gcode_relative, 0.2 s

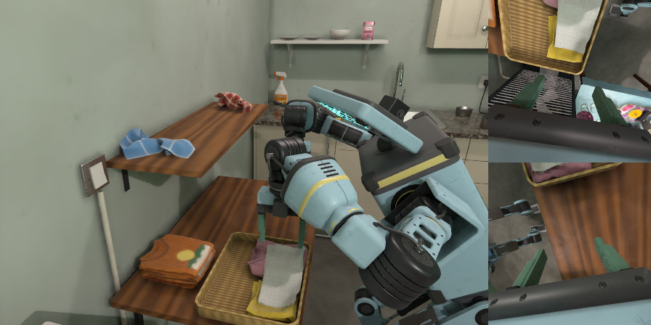R 436 -22 1014, 0 9 -100, 100 -1 0, 80. L 411 396 1031, 0 9 -100, -100 1 0, 80. Base. Camera 321 1062 1491, 24 -90 -37, -97 -26 -1

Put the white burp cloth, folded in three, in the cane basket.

M2
